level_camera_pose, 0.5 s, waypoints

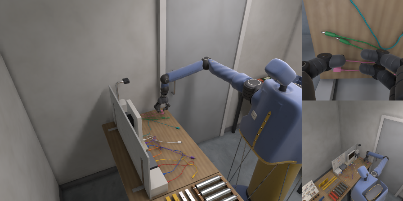R 67 1289 1725, -10 99 7, -93 -7 -37, 26, tips 0 -25 159, 15 24 160, -15 24 160. Base. Camera 1389, -2 56 83, 100 3 0
R517822681490599507407493463026t500500500i500500500m500500500 B500500500

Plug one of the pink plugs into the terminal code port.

R517825688493599512404490527026m500500499
